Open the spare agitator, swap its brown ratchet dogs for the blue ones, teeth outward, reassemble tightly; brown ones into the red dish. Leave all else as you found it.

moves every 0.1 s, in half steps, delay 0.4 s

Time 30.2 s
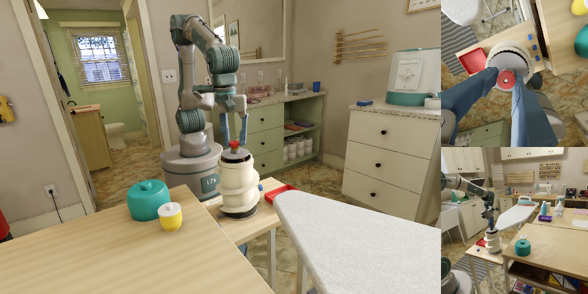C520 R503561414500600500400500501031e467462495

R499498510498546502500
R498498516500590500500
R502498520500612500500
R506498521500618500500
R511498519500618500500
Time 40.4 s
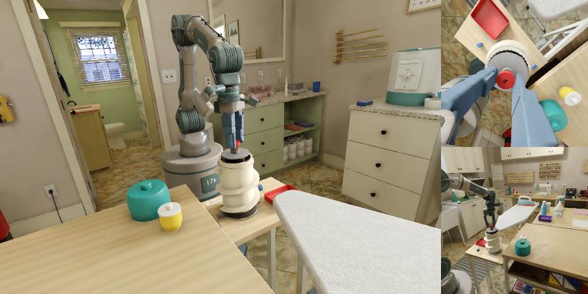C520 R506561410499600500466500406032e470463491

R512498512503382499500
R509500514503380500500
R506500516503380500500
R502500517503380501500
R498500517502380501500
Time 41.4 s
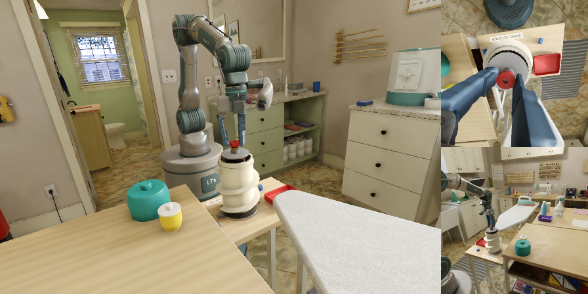C520 R511561415501600499596499530032e469462495

R482500505501380502500
R482500501501380502500
R482498497500380502500
R485498493500380502500
R486498492499380502500
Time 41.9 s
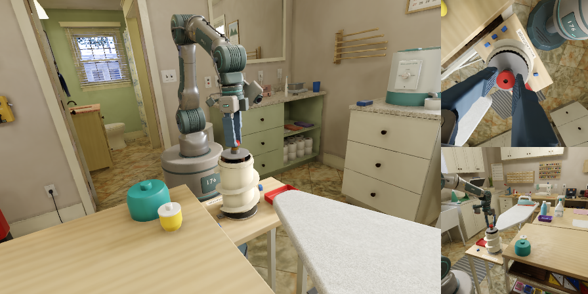C520 R508561418501600500516500599032e467461497

R489498488499382502500
R491498487499384501500
R495498487498392501500
R496498489498406501512
R499498494498444500500
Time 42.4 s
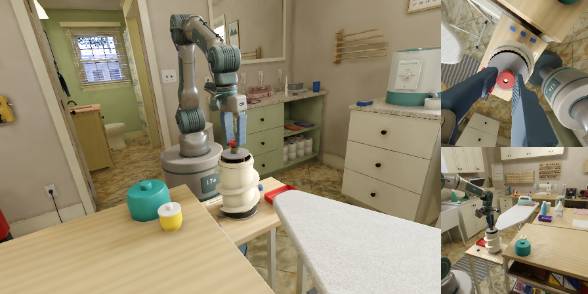C520 R504561416501600501418500558032e467462497

hold
hold
R499498504500508500500
R499498510500546500500
R498498516500588500500
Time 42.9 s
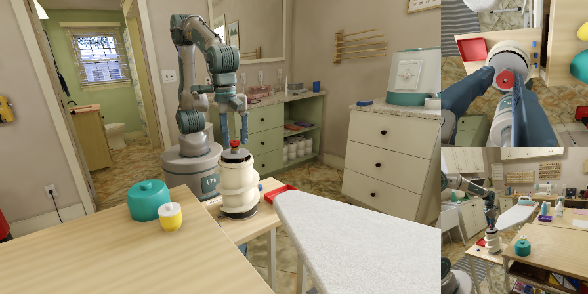C520 R503561413500600500401500485044e467462495

R500496520498612500500
R504498520498618500500
R511498519500620500500
R515498514500620500500
R518498510500618500500
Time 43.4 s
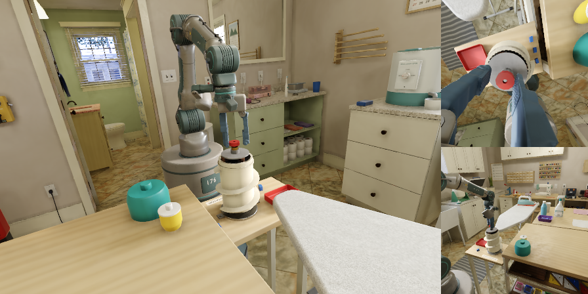C520 R503561415500600500404500528044e467461497

R519498506500618500500
R520498502500620500500
R518498499498620498500
R517498495498620498500
R513498490499620498500
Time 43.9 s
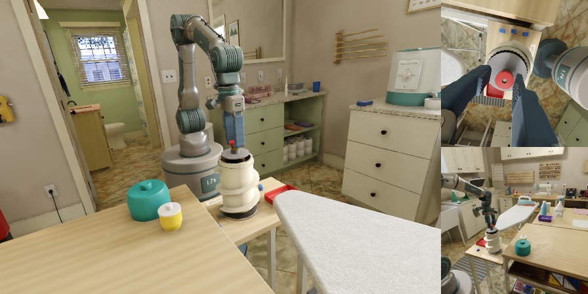C520 R507561419499600500493500600044e468461498

R511498485500618500500
R509498484500618500500
R505496484498620499500
R499498483498620499500
R495498484498620500500
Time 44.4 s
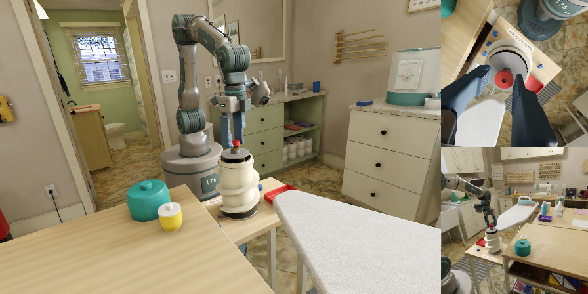C520 R511561416500600500587500550044e470462495

R491498483498618500500
R486496486498618501500
R483496489498620501500
R481496493500620500500
R480498498500618500500
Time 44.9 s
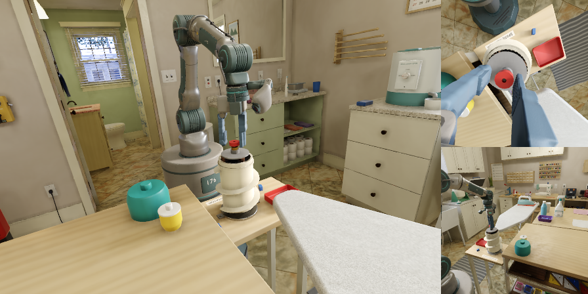C520 R511561412500600500589500454044e471463491

R482498503499618502500
R483496508500618502500
R485496512498610500500
R488498513498592501478
R495498510500554500500
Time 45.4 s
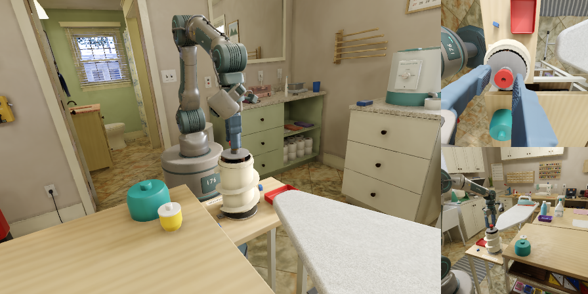C520 R507561409500600500498500400044e470463491

R498498504500520500500
hold
hold
hold
R504498496500452500500
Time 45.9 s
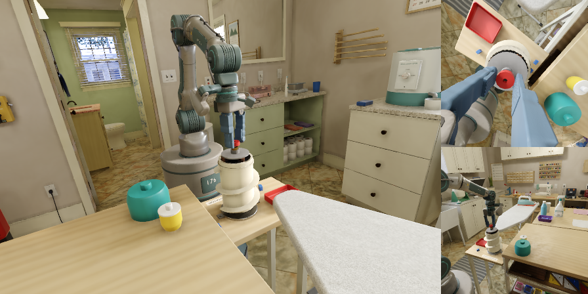C520 R504561411500600500429500430032e468463493

R510498493500406500500
R515498493502384499500
R516498496502380499500
R516498500502380499500
R516498504502380500500
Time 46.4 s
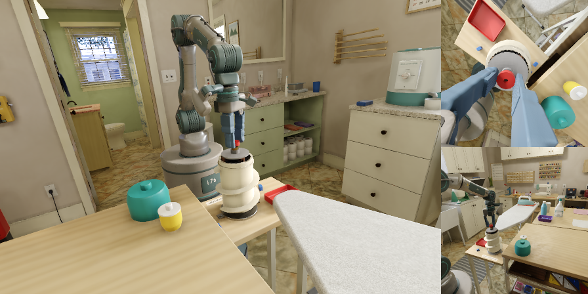C520 R505561411500600499455499410031e469463492

R515498507502378500500
R513498510502378501500
R509498514502380501500
R506500516501380502500
R502500517503378501500
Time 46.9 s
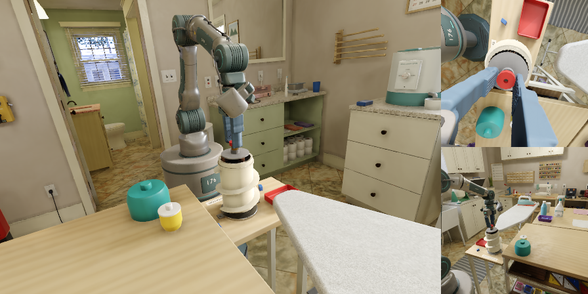C520 R509561411500600499560499420031e470463492

R499500519502380501500
R495500518502380502500
R493500517502380502500
R489500515501380503500
R486500512500380503500
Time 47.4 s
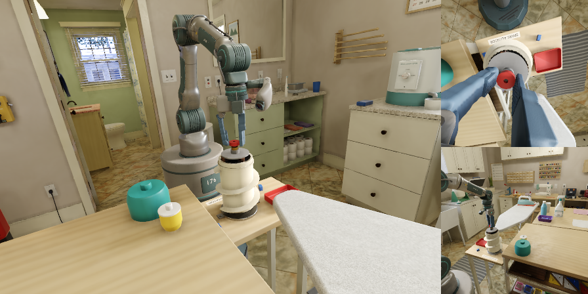C520 R511561415501600499598499518031e470462494

R484500509500380503500
R482500505501380502500
R482500501501382502500
R482498497500382502500
R483498493500380502500
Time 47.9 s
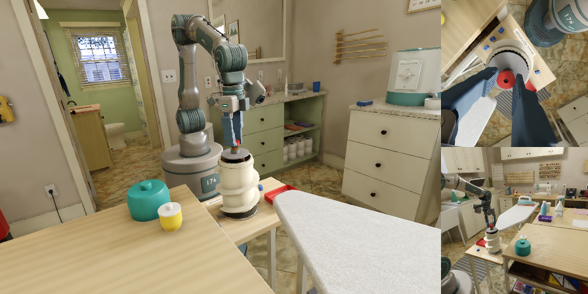C520 R508561418501600500516500599031e468462497

R484498491500380500500
R486498488500382500500
R489498485499384501500
R494498485498392501500
R496498487500406500512
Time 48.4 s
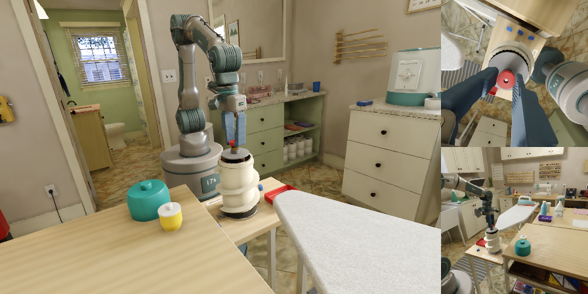C520 R504561417501600500425500567031e467461497

R497498492498444500500
R498498498498480500500
hold
R500498502500510500500
R499498508500548500500
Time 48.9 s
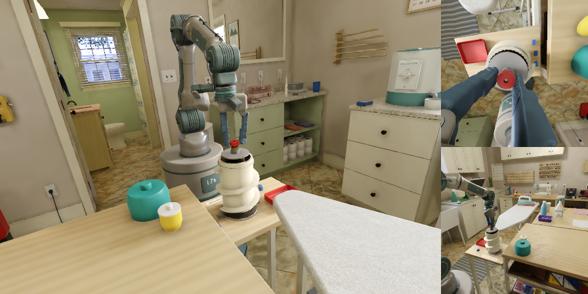C520 R503561413500600500401500485043e467462495

R498498516500588500500
R500498522498612500500
R506498521498618500500
R510496518500620500500
R515498514500620500500
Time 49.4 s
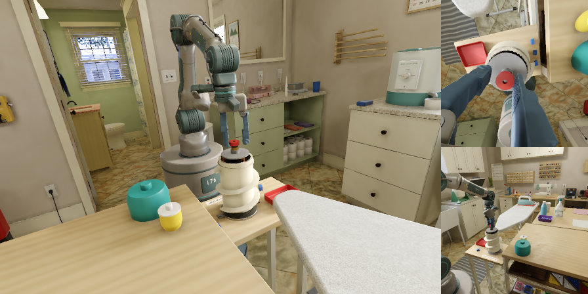C520 R503561415500600500402500518044e467462496

R518498510500620500500
R519498508500618500500
R518498501499618498500
R518498497498620498500
R517498495500620500500
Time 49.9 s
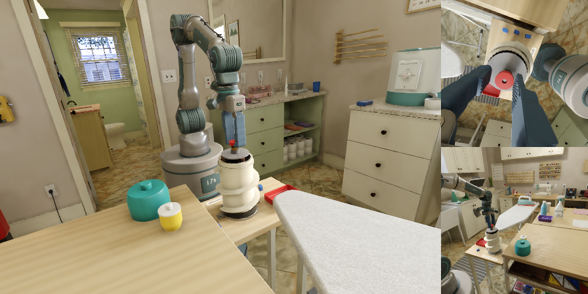C520 R506561419499600500472500596044e467461498

R516498491500620500500
R512498486499620498500
R509498484499618499500
R504496481498618499500
R500498481498620501500
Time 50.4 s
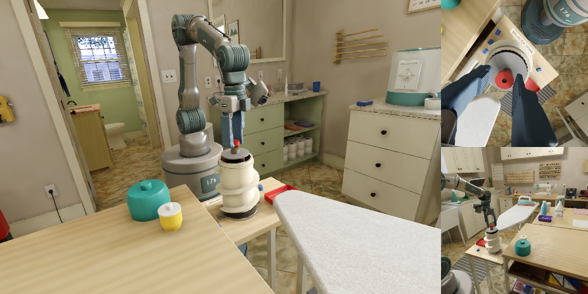C520 R511561417500600500574500568044e469462496

R493498483498620500500
R492496485498618500500
R487496488500618500500
R486498490500620500500
R481498493499620501500
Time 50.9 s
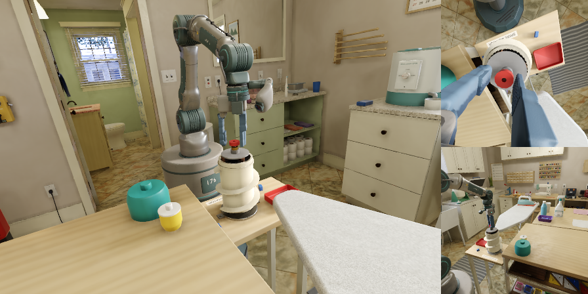C520 R512561412500600500593500464044e471463492

R480496498499618502500
R480496504498618499500
R481498508498618500500
R485498512500610502500
R491496512501592502478
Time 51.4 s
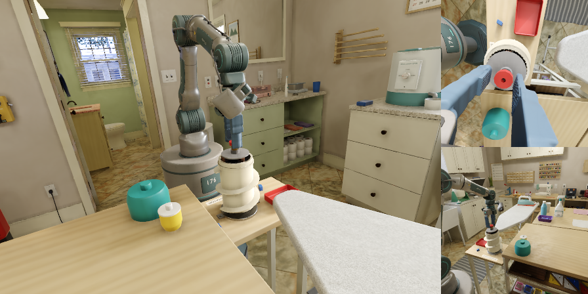C520 R507561409500600500509500400044e470464490

R495496508500554500500
R497498505500520500500
hold
hold
hold
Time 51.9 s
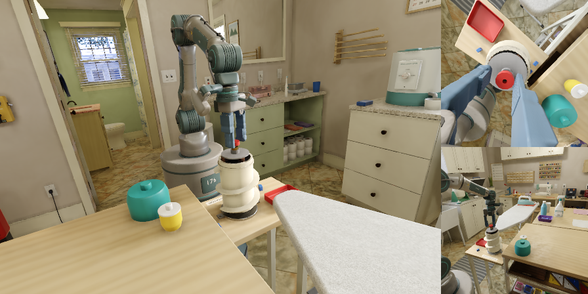C520 R504560411500600500430500429033e468463493

R503498497500452500500
R508498494500406500500
R512498496500384500500
R514498497500380500500
R515498500502378499500
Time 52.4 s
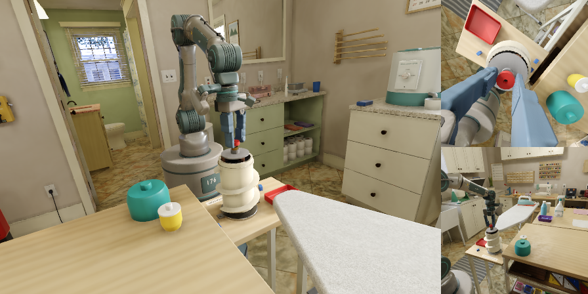C520 R505560411500600500438500422032e468463493

R514498503502378500500
R513498506502378500500
R511498509502378501500
R508498513502378501500
R505498514501378501500
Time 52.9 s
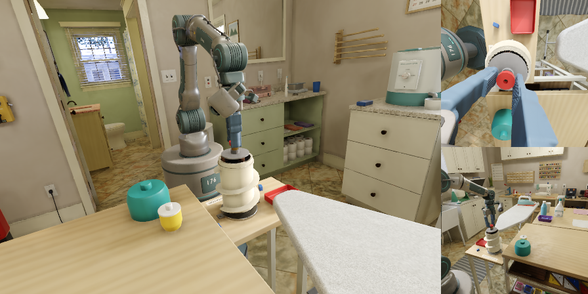C520 R509560410500600499540499408032e470463492

R502498515501378502500
R498498515501378502500
R495498514502378502500
R492498513502378502500
R489498511499378502500
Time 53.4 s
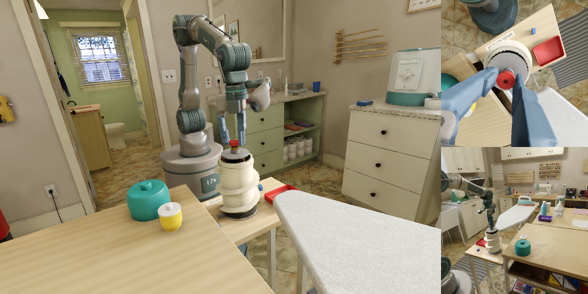C520 R511560414501600499600499494032e470463494

R488498511500378500500
R486498508500378500500
R484498505500378500500
R484496501500378500500
R484496497500382500500
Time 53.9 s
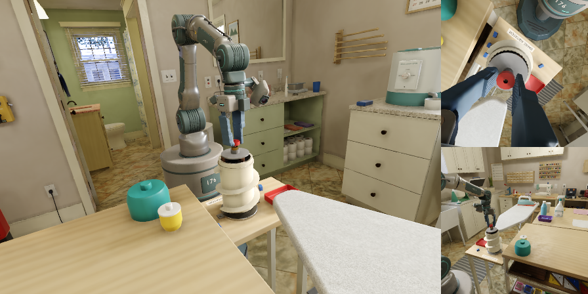C520 R509560418500600500550500587032e468462497

R486496496500398500500
R491496497500418500500
R494496499499452502500
R497494500
hold
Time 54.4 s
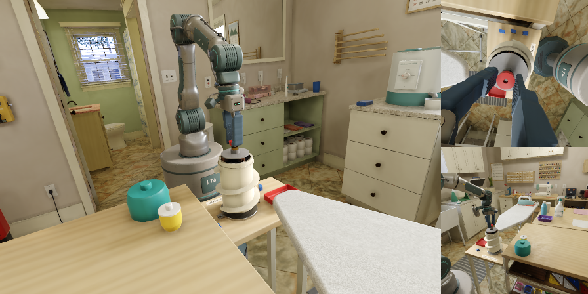C520 R505560417501600500449500586032e467461498

hold
hold
R500494503
R500488503
R500478503
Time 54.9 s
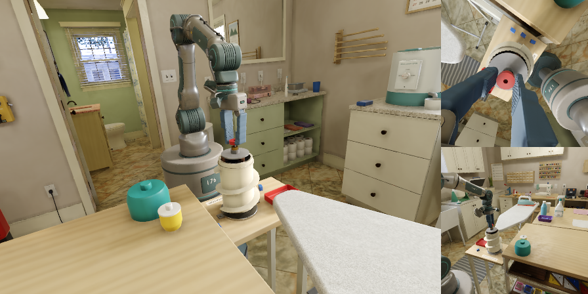C520 R504560417500600500432500573032e467461498

R499470501
R499472501
R500480503
R500488503
hold
hold
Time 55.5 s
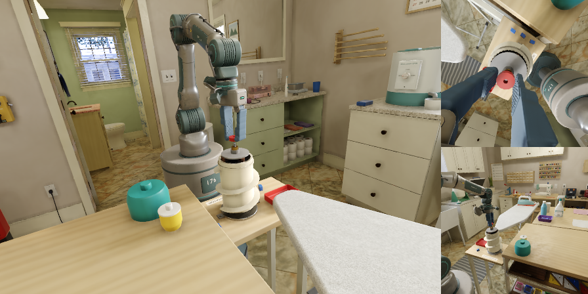C520 R504555417500600499432500574032e466461499

hold
hold
R477500495500506500500
R450502490500512500500
R425502482500516500500
R411504478500520500500
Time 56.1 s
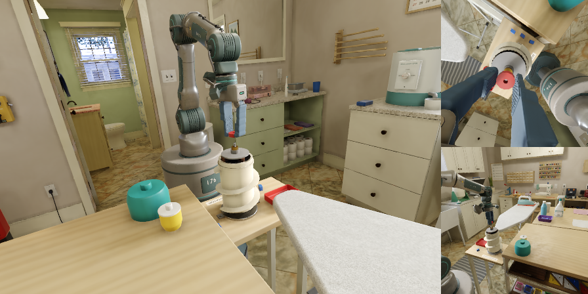C520 R504553417500600500432500574032e466461500

R399508474500524500500
R389510472499528502500
R381514470499530502500
R376516470501530503500
R375520468501532503500
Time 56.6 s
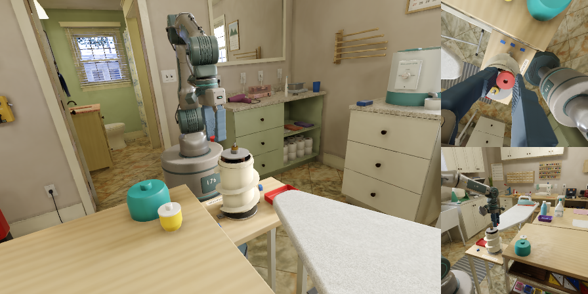C520 R485555411501600500445500583032e462461499

R377526467499532502500
R380532468499532504500
R382536468499532504500
R388544469500530502500
R395552471500526502500
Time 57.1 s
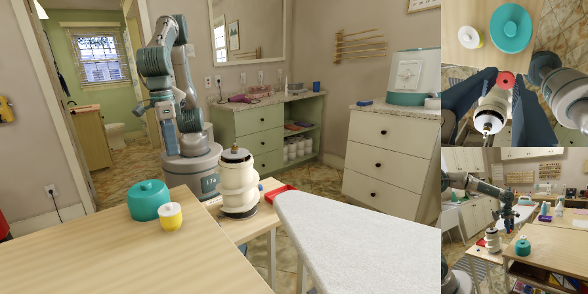C520 R452560402502600501471500596032e455462491

R408562472498524502500
R423572476498520502500
R444578481498516502500
R466580487500510502500
R486574493498506502500
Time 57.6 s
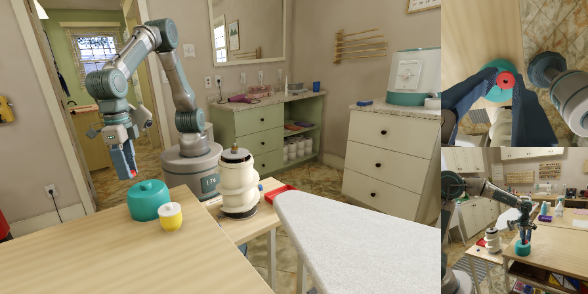C520 R423574393501600501497499600032e444469477

R496564498498502502500
R500540502
R502518502
hold
hold
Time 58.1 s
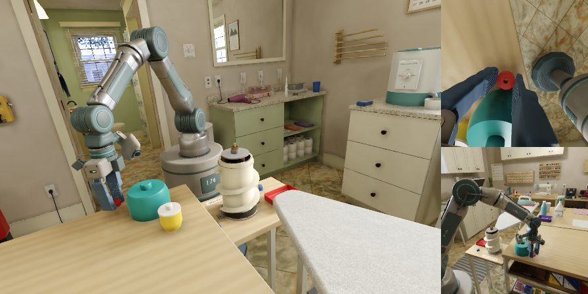C520 R414594390500600500506500600032e438476465

R500498502
hold
hold
hold
R500498502500500500518
hold
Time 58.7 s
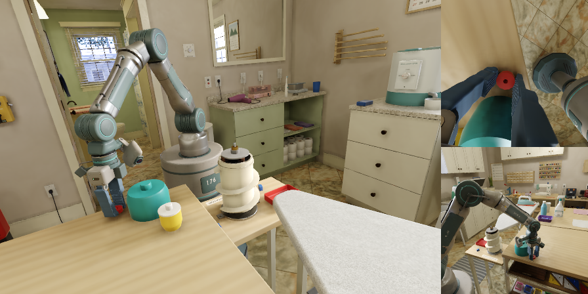C520 R414597390500600500506500600032e438477464

hold
hold
R500494504
R501492508
R501484508
R500468506
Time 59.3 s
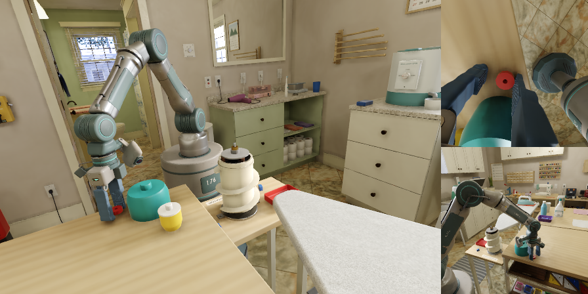C520 R414597390500600500506500600050e438477464

R505452508500502500489
R511440515500508500500
R522434522500514500500
R535432529502518500500
R552434532502522500500
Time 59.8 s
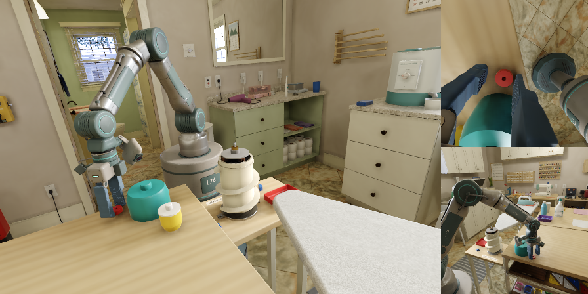C520 R415592391500600500506500600050e439475468

R570438531502528500500
R587444533502530500500
R600450533502532499500
R610454532501534497500
R618460529501534497500
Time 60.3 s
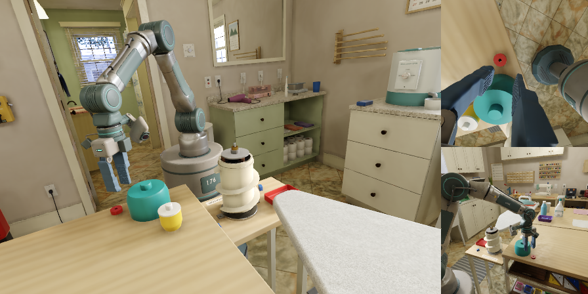C520 R424575397500600500522500598039e446467480

R621466530503534496500
R624470528502536496500
R624472527502536496500
R626476528502534496500
R625478524500532497500
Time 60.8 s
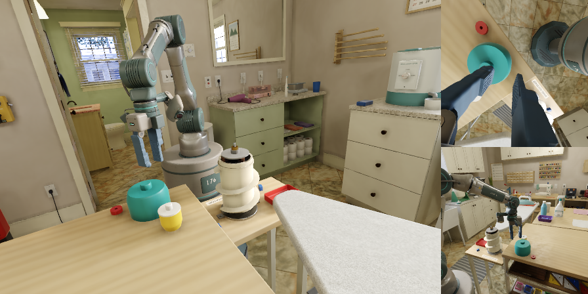C520 R453563405500600502550498586039e456462493

R621482522500530497500
R612486520501528496500
R601492520502526497500
R588496516501522498500
R570498512499518497500
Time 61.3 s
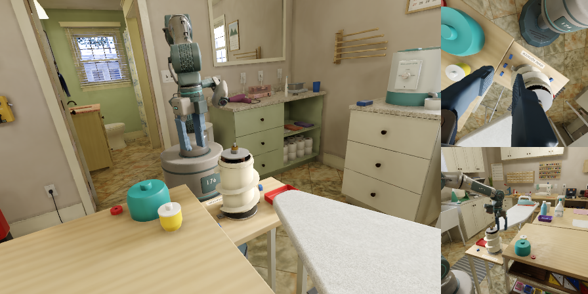C520 R486557412502600502575497566039e463461497

R548500508500512496500
R522500505
hold
R499498502
hold
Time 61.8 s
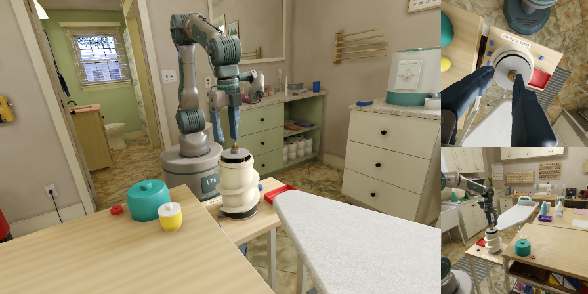C520 R509556416504600502587496549039e468462496

hold
R499504502
R501514503
R501528503
R499538502
R499538502
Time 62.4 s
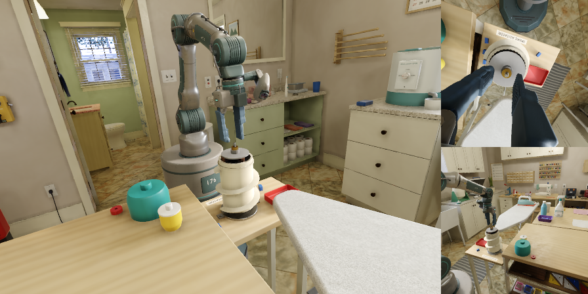C520 R511556416505600503587494548039e468462496

R497532501
R497520501
R497508501499500502473
R497502501
hold
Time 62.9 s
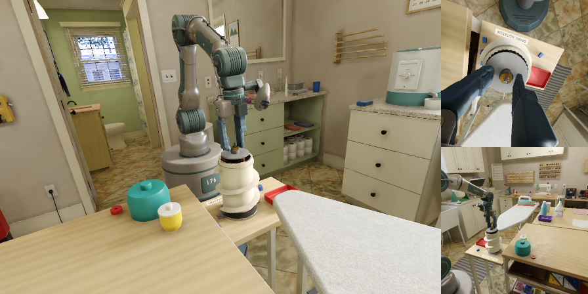C520 R511565416505600503587494548039e470463493

hold
hold
hold
hold
hold
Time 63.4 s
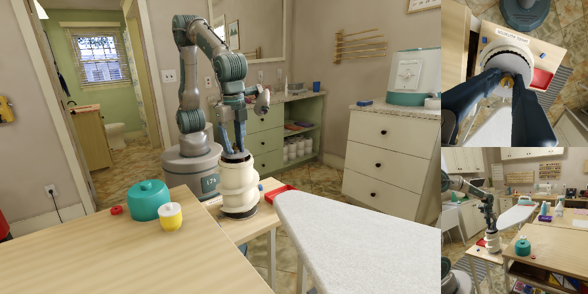C520 R511567416504600503587495548026e470463492

R499496502
R499488502
R501474503
R500462504
R498456504
R499456502
R501462503
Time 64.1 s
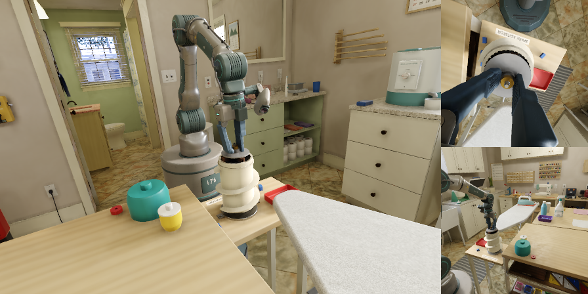C520 R511565416504600503587495548026e470463493

R501472503
R499484502
hold
hold
hold
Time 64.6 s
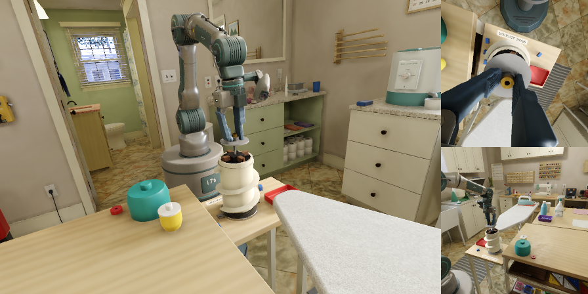C520 R511555416504600503587495548026e468462496

hold
R489496481
R478494458
R468498436
R462506422
R457518409
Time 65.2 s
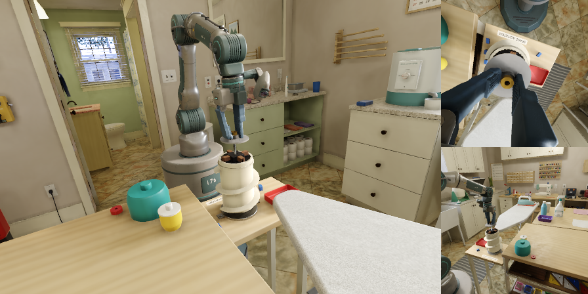C520 R510554414504600503587495548026e468462495

R454530401498502499500
R451540397
R449546395
R450552396
R449556398
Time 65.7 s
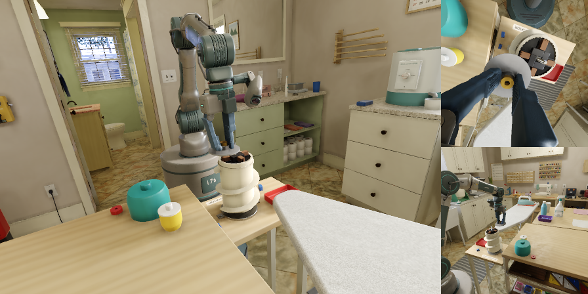C520 R500558392505600504588494548026e469469477

R449560403
R450562407
R453562415
R457562426
R463558440
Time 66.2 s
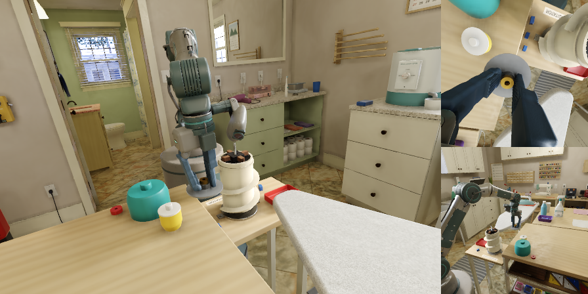C520 R486573364505600504588494548026e467485453

R471552456
R484544477
R495536496
R501522503
R501510503
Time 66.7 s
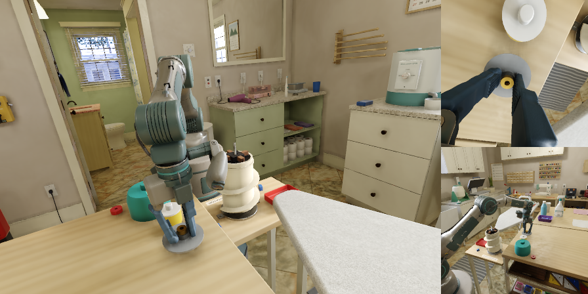C520 R474591344505600503588494548026e463504436

hold
R499504502
hold
hold
R501496503500500500500
